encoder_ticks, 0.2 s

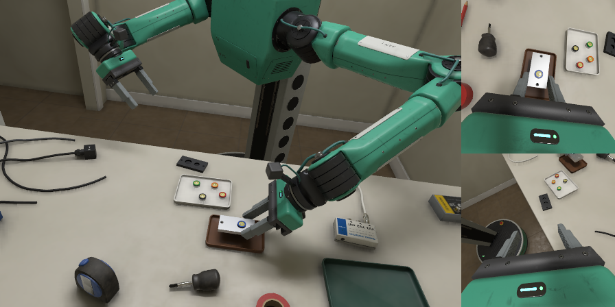R joints 68 11 -58 85 -79 85 -51, 544 120 141, -36 62 -69, 87 49 -1, 82. L joints 36 97 -54 99 -52 45 -58, 516 561 43, 47 -43 -77, -67 -74 1, 39. Torso joints 526. Camera 875 887 576, -53 -61 -59, -80 59 10
2821,2170,1390,3015,1151,3021,1473,82,2459,3149,1437,3170,1456,2556,1391,39,526

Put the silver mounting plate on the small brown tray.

2821,2170,1390,3016,1151,3021,1473,82,2456,3146,1433,3166,1458,2552,1384,1,526
